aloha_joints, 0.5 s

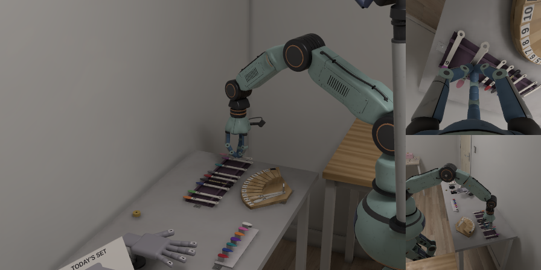R joints 20 52 70 6 52 -119, 570 -205 850, 0 5 -100, -9 100 5, 1, tips 0 -9 147, 7 5 147, -5 5 147. Torso joints 282. Base. Camera -230 1511 1753, 44 -80 -40, -88 -47 -3
[0.350, 0.905, 1.225, 0.110, 0.911, -2.074, 0.01, 0.000, -0.009, 0.147, 0.007, 0.005, 0.147, -0.005, 0.005, 0.147, 0.282, 0.000, 0.000, 0.000]

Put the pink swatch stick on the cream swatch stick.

[0.257, 0.626, 1.796, 0.083, 0.615, -2.338, 0.00, 0.000, -0.001, 0.143, -0.001, 0.000, 0.142, 0.003, -0.001, 0.141, 0.282, 0.000, 0.000, 0.000]
